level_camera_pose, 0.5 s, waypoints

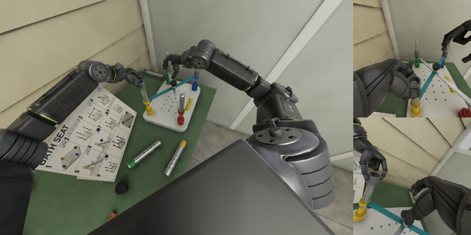R -35 337 493, -36 92 14, -53 -33 78, 49, tips 12 9 104, 20 70 106, 5 69 106, -8 34 55, -18 33 50. L -173 375 460, 59 80 4, 6 0 -100, 28, tips 12 -18 105, 19 -57 105, 5 -59 105, -8 -36 47, -18 -35 43. Base. Camera 654, 0 82 57, 100 0 0
R491584373464592514447467578049t500500500i500500500m500500500r500500500l500500500 L457594365559580504506500400028t500500500i500500500m500500500r500500500l500500500 B500500500

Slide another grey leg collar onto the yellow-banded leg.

Ri500499500 L457612365559580504506500400012t501487498i499506498m500506498r500501501
